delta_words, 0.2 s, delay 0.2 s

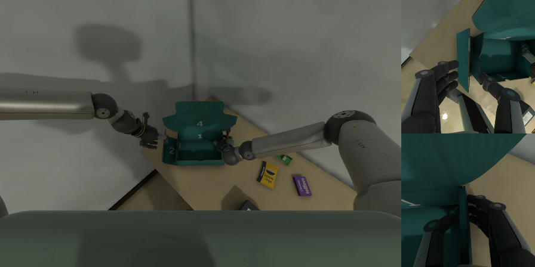R 121 731 426, -1 69 72, 100 1 1, 4, tips 0 -15 145, 23 5 147, 0 6 146, -23 6 146. L -191 617 351, 27 94 20, 96 -27 -4, 37, tips 0 28 145, 23 -26 147, 0 -26 146, -23 -27 147. Base. Head 0 57. Camera 773, 0 84 54, 100 0 0

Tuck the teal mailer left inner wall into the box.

R left 1 down 4 near 1 tipaway 0 close 4t500521490i500486494m500487494r500491496 L left 40 down 47 away 16 tipaway 5 cw 5 tipright 21 open 8t500504500i500496500m500496500r500496500 B500500500
